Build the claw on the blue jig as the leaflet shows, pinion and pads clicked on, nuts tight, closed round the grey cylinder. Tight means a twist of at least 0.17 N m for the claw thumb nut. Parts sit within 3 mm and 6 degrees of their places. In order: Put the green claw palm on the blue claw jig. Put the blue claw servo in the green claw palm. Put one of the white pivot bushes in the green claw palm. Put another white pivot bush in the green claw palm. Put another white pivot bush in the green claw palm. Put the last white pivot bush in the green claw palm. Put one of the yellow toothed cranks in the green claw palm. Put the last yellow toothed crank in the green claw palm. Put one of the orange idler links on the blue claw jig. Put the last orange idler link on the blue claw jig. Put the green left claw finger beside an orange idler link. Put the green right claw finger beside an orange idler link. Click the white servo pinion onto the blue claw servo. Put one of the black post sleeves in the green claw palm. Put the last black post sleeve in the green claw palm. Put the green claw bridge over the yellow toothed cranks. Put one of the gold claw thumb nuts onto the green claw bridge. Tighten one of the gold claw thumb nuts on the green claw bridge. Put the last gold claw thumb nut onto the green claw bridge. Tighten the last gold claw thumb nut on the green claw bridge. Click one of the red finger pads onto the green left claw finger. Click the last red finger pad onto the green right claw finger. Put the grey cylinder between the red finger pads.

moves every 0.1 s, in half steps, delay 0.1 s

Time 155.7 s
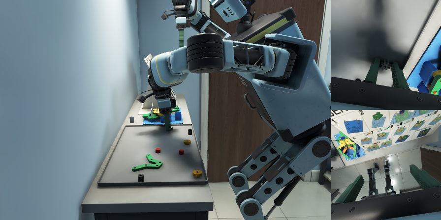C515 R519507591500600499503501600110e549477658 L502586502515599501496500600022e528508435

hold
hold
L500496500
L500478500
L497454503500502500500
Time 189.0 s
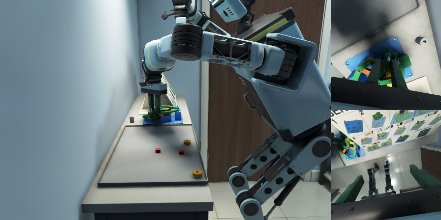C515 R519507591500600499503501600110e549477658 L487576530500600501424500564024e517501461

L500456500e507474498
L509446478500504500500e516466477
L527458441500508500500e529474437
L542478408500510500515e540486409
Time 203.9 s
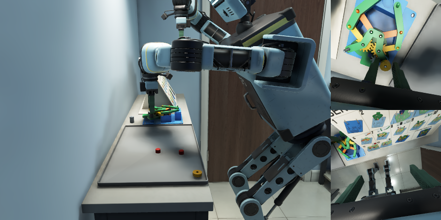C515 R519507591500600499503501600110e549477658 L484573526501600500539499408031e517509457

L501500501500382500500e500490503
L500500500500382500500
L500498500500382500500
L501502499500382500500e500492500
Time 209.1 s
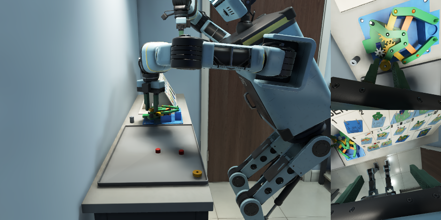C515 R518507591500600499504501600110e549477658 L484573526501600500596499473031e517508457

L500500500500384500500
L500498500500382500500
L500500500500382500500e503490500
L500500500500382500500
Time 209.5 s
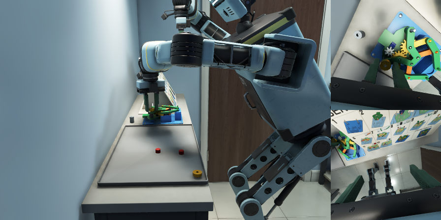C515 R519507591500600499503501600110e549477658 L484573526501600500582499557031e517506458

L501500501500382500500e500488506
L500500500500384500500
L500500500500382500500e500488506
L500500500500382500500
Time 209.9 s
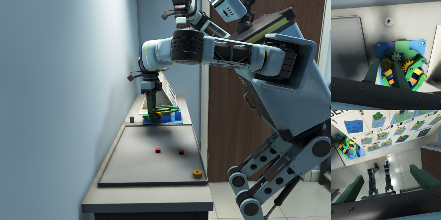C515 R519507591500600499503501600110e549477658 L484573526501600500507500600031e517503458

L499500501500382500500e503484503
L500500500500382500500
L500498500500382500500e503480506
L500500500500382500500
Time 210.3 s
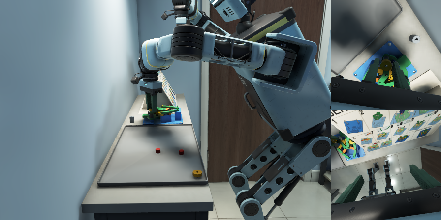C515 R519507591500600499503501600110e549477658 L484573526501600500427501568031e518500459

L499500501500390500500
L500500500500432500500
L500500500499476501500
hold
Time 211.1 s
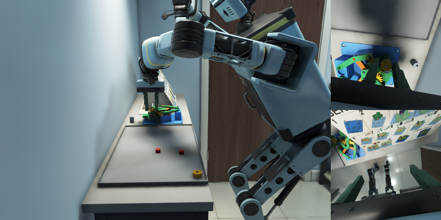C515 R519507591500600499503501600110e549477658 L484573527501600499402501518023e518499460

L503500500501614499500e498514493
L503500500500618500500
L503500500500618500500e498512496
L503500500500618500500
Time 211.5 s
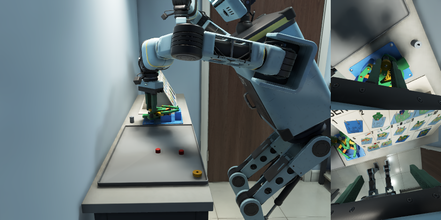C515 R518507591500600499503501600110e549477658 L484573527501600500449500586023e518502459

L503500500500618500500e498514496
L503500500499618499500
L503500500499618499500e499510499
L503500500501618499500
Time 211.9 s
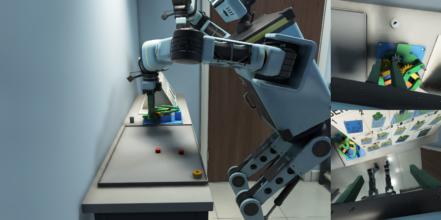C515 R518507591500600499504501600110e549477658 L484573526501600500534500594022e517505458

L503500500501618499500e500508497
L503500500499618499500
L503500500499618499500
L503500500500618500500e499510499
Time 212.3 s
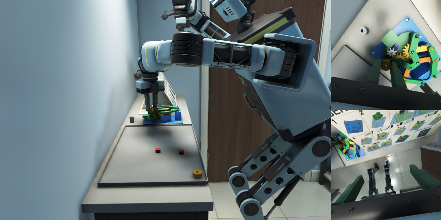C515 R518507591500600499504501600110e549477658 L484573526501600500595499532023e517507458

L503500500500618500500
L503500500500618500500e499504501
L503500500499618499500
L503500500499618499500
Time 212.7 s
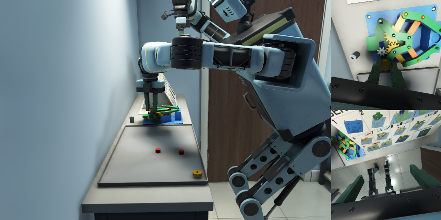C515 R518507591500600499503501600110e549477658 L484573526501600500585499447022e517509457

L503500500501618499500e500506497
L503500500501618499500
L503500500499618499500
L503500500499618499500e500504500
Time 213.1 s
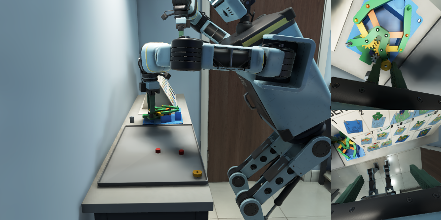C515 R518507591500600499504501600110e549477658 L484573526501600500512500401022e517511457

L503500500500618500500
L503500500500602500510
L503500500500518500508e500498500
L501500499500430500500
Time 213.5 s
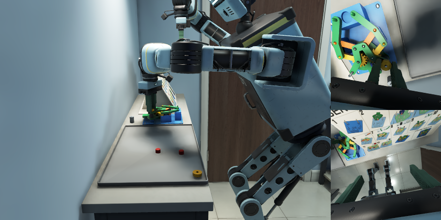C515 R518507591500600499503501600110e549477658 L484574527500600500441500419030e517511457

L500498500500390500500e500490503
L500498500500382500500
L500500500500382500500e500490503
L500502500500382500500
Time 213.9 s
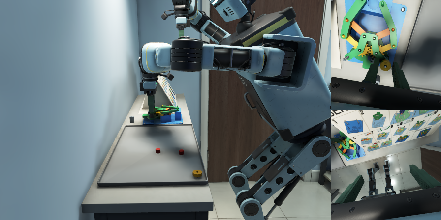C515 R519507591500600499503501600110e549477658 L484573526501600499518499402030e517510457

L500500500500382500500
L500500500500382500500e500490503
L501500499500382500500
L500498500500382500500
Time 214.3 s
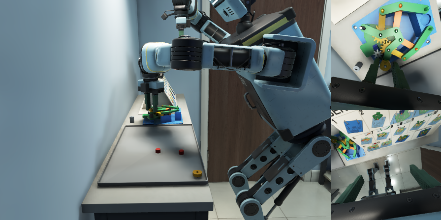C515 R519507591500600499503501600110e549477658 L484573526501600499588499452030e517508457

L500500500500382500500e501492499
L500500500500384500500
L501500501500382500500e500490500
L500500500500382500500
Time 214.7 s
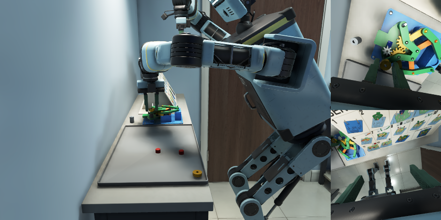C515 R519507591500600499503501600110e549477658 L484573526501600500593499537030e517507457

L500500500500382500500e503484503
L500500500500382500500
L500498500500382500500
L500498500500382500500e500488506
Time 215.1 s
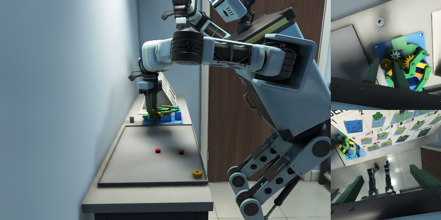C515 R519507591500600499504501600110e549477658 L484573526501600500529500596030e517504458

L500500500500382500500
L499500501500382500500e503484503
L500502500500384500500
L499500501500384500500
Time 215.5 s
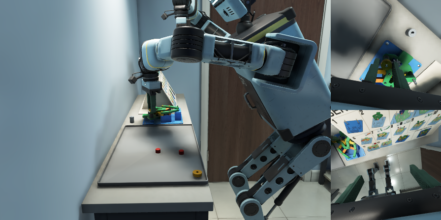C515 R519507591500600499503501600110e549477658 L484573526501600500444501583030e518501459

L500500500500382500500e502484507
L500500500499398501482
L500498500500482500500
L503500500500570500500e500508494
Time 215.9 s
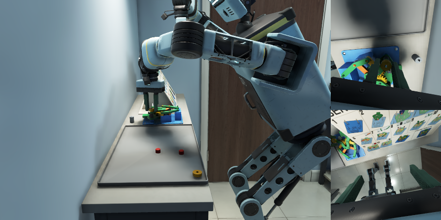C515 R519507591500600499503501600110e549477658 L484573526501600499403501523024e518499460

L503500500500610500500
L503500500500618500500e497514497
L503500500501620499500
L503500500501620499500e498512496
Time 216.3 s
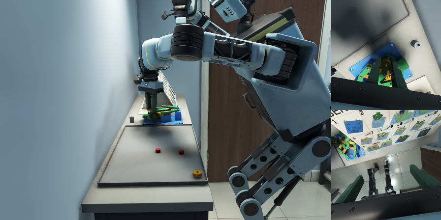C515 R518507591500600499503501600110e549477658 L484573526500600500448500585024e518502459

L503500500500618500500
L503500500500618500500
L503500500499620499500e497514500
L503500500499620499500
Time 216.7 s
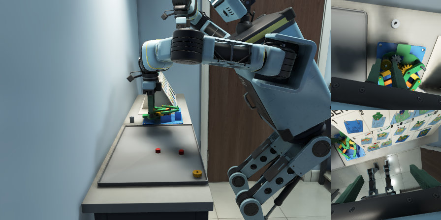C515 R518507591500600499503501600110e549477658 L484573526501600500534500594024e517505458

L503500500499620499500e500508497
L503500500499618499500
L503500500499618499500e499506499
L503500500500620500500
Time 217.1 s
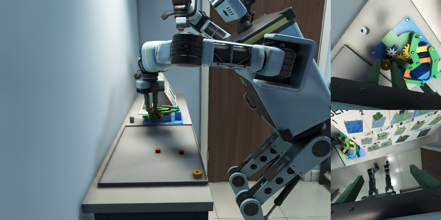C515 R518507591500600499503501600110e549477658 L484573526501600500594499533024e517507458

L503500500500620500500e500508497
L503500500500620500500
L503500500499618499500e499506501
L503500500499618499500
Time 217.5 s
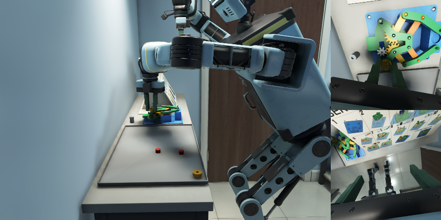C515 R518507591500600499504501600110e549477658 L484573526501600500585499447024e517509457

L503500500500618500500e500506497
L503500500501620499500
L503500500500620497500e501506496
L503500500499620499500
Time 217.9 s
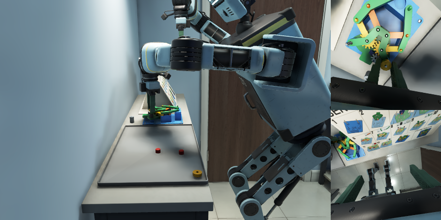C515 R518507591500600499504501600110e549477658 L484573526501600500513500401024e517510457

L503500500500618500500
L503500500500610500500e501504496
L503498500499570499500
L501498499499526499500
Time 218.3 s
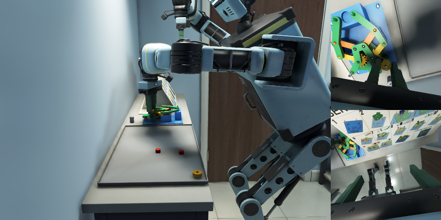C515 R518507591500600499503501600110e549477658 L484573527500600500436500423024e517511457

hold
hold
L501498499500456500510
L501498499500410500507e501492499
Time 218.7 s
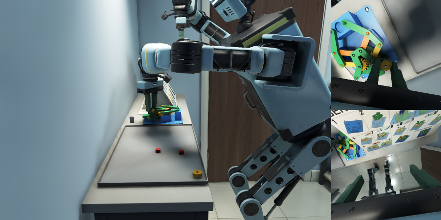C515 R518507591500600499503501600110e549477658 L484573527501600500436500423026e517511457

L501500499500392500500
L501500501500390500500
L500500500500390500500e501494499
L500500500500392500500
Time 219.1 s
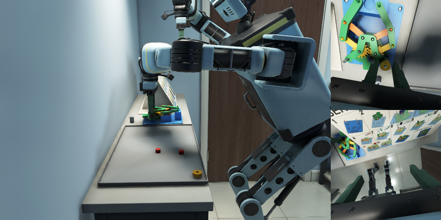C515 R519507591500600499503501600110e549477658 L484573526501600500511500401031e517510457

L500500500500392500500e500490503
L500502500500392500500
L500500500500392500500
L500500500500392500500e500490503
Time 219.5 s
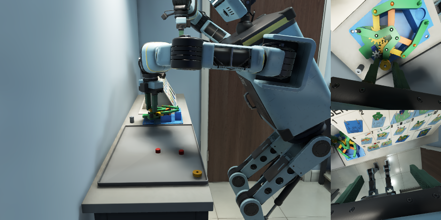C515 R519507591500600499503501600110e549477658 L484573526501600500580499440031e517509457

L500500500500392500500
L501498501500392500500
L501500499500390500500e500494500
L500500500500392500500
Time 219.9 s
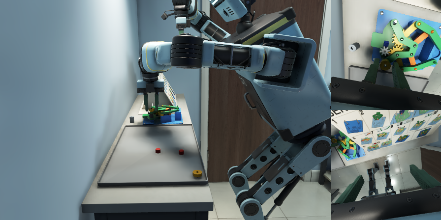C515 R519507591500600499503501600110e549477658 L484573526501600500598499518031e517507457

L500500500500392500500e502490504
L500500500500392500500
L500500500500390500500e500488506
L500500500500406500482
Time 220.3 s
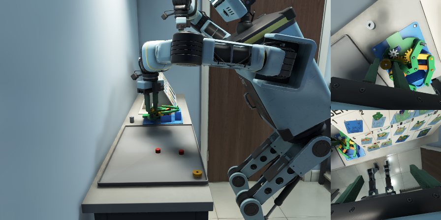C515 R519507591500600499503501600110e549477658 L484573526501600500554500584031e517505458

L500498500500482500500
L500500500500564500500e500506497
L500500500501602499500
L500500500501610499500e497510497
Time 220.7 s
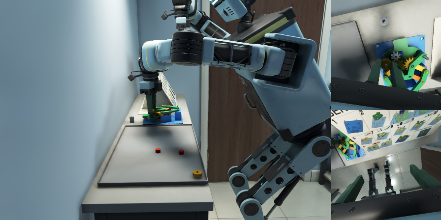C515 R518507591500600499503501600110e549477658 L484573526501600500558500581022e517506458

L501500501500610500500
L500500500500490500500
hold
hold
